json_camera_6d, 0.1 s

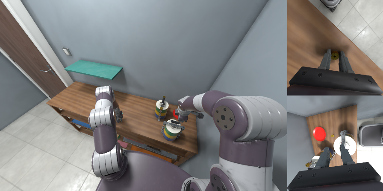R 260 156 664, 21 51 83, -23 85 -47, 36. L -241 245 946, 0 69 72, -98 15 -14, 28. Base. Camera 863, 0 -70 -71
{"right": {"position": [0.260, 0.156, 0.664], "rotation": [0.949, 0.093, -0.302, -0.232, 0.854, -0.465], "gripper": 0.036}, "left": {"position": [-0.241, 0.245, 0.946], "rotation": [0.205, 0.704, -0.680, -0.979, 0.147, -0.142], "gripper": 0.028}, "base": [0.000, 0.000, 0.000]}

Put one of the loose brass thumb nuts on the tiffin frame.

{"right": {"position": [0.293, 0.143, 0.698], "rotation": [0.986, 0.072, -0.154, -0.148, 0.808, -0.570], "gripper": 0.039}, "left": {"position": [-0.240, 0.245, 0.947], "rotation": [0.204, 0.703, -0.681, -0.979, 0.146, -0.142], "gripper": 0.000}, "base": [0.000, 0.000, 0.000]}
